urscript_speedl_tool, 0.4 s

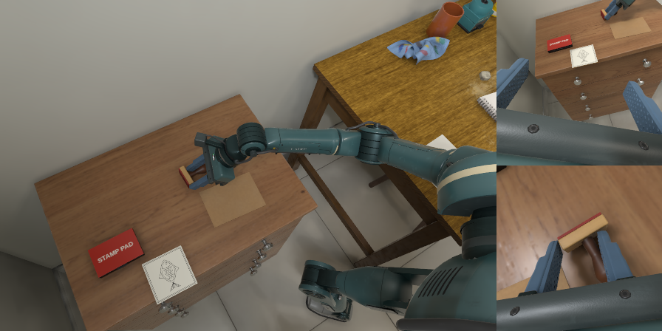R -90 810 355, -67 73 -14, -21 -1 98, 42. L 12 569 -162, -39 43 82, 89 39 23, 110. Camera 846, 6 90 43, 100 -6 0

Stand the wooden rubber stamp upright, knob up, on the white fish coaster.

speedl(in_tool([-0.026, 0.002, 0.027, -0.01, 0.01, 0.02]), a=5) # right
rq_move(157) # right
speedl(in_tool([0.000, 0.000, 0.000, 0.00, 0.00, 0.00]), a=5) # left
rq_move(0) # left
